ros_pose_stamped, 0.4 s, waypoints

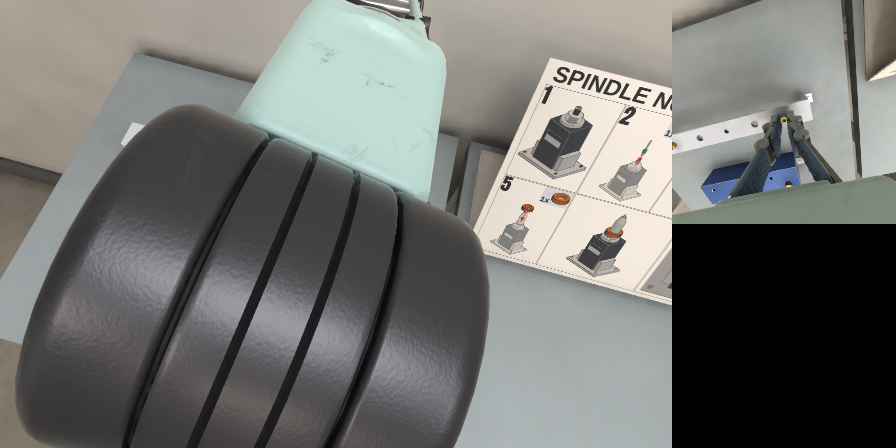R 619 102 118, 0 0 -100, 24 -97 0, 11. Base. Camera 299 -10 703, 39 15 -91, 49 -87 7
pose: {position: {x: 0.6186, y: 0.1020, z: 0.1183}, orientation: {x: 0.993, y: 0.121, z: 0.001, w: 0.001}}
gripper: {position: 0.0112}
base: {forward: 0.0000, left: 0.0000, turn_left: 0.000}

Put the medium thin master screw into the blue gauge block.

pose: {position: {x: 0.5952, y: 0.1234, z: 0.1683}, orientation: {x: 0.993, y: 0.119, z: 0.000, w: -0.001}}
gripper: {position: 0.0000}
base: {forward: 0.0000, left: -0.0002, turn_left: 0.000}
